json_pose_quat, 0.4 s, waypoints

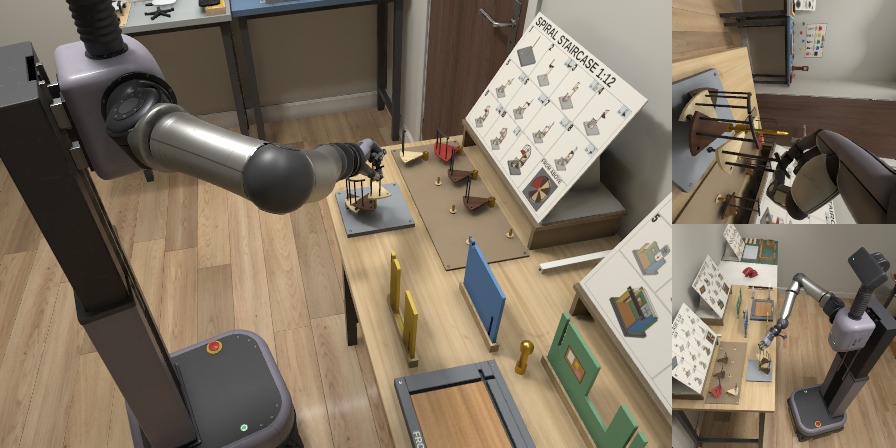R 496 -144 159, 68 -14 -72, 41 89 21, 0, tips 15 31 90, 17 42 91, 6 37 55, -8 36 48. Base. Camera 39 -964 856, 29 69 -67, 90 -43 -5
{"arm": {"position": [0.496, -0.144, 0.159], "rotation": [0.372, 0.237, 0.897, 0.020], "gripper": 0.000, "thumb": [0.015, 0.031, 0.090], "index": [0.017, 0.042, 0.091], "middle": [0.006, 0.037, 0.055], "ring": [-0.008, 0.036, 0.048]}, "base": [0.000, 0.000, 0.000]}

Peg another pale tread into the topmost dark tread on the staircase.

{"arm": {"position": [0.494, -0.144, 0.150], "rotation": [0.372, 0.239, 0.897, 0.018], "thumb": [0.016, 0.035, 0.088], "index": [0.017, 0.038, 0.089], "middle": [0.005, 0.038, 0.054], "ring": [-0.008, 0.036, 0.047]}}
